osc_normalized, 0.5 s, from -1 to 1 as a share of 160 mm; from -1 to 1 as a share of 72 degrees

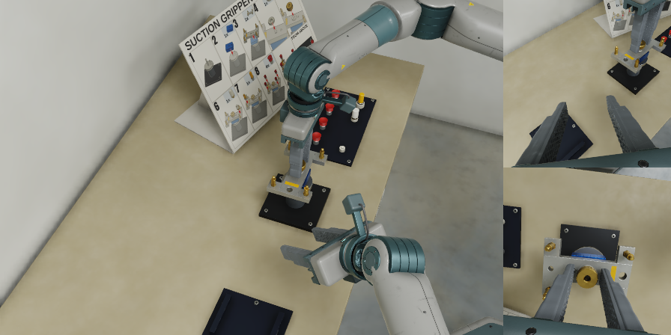R 668 1 996, 0 0 -100, 4 100 0, 38. L 581 264 1093, 60 -42 -68, -57 -82 0, 58. Base. Camera 428 942 2062, 23 -63 -75, -94 -35 1

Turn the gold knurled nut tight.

[0.005, -0.009, 0.001, 0.001, 0.003, 0.490, 0.41, 0.000, 0.000, 0.000, 0.000, 0.000, 0.000, 0.10, 0.000, 0.000, 0.000]
